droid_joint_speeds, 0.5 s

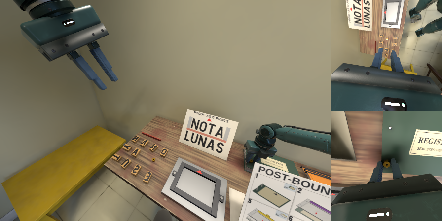R joints 84 64 -112 76 95 -63 -156, 465 -464 53, 0 1 -100, -21 -98 -1, 25. L joints 142 46 -100 102 -47 88 -68, 379 133 513, 16 -33 -93, -75 57 -33, 24. Torso joints 443. Base. Camera 119 -2 592, 84 -2 -54, -2 -100 0

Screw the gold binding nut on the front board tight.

[0.00, 0.00, 0.00, 0.00, 0.00, 0.00, 0.00, 1.00, 0.00, 0.00, 0.00, 0.00, 0.00, 0.00, 0.00, 0.79, 0.000, 0.000, 0.000, 0.000]
